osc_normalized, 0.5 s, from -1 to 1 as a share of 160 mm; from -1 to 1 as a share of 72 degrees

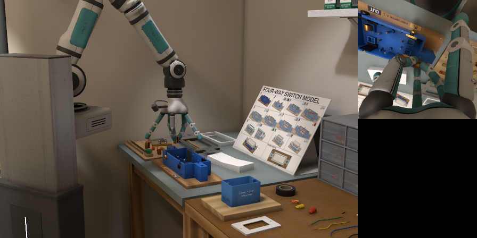R 342 -262 102, -7 -4 -100, 94 34 -8, 12, tips 0 -12 146, 100 -32 140, 7 11 146, -11 14 147, -100 -33 140. Base. Camera -1103 -1153 521, 84 51 -20, 52 -86 -1

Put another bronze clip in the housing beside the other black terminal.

[-0.375, -0.645, -0.019, -0.080, 0.072, 0.588, 1.00, 0.000, 0.000, 0.000, 0.000, 0.000, 0.000, 0.000, 0.000, 0.000, 0.000, 0.000, 0.000, 0.000, 0.000, 0.000, 0.000, 0.000, 0.000]
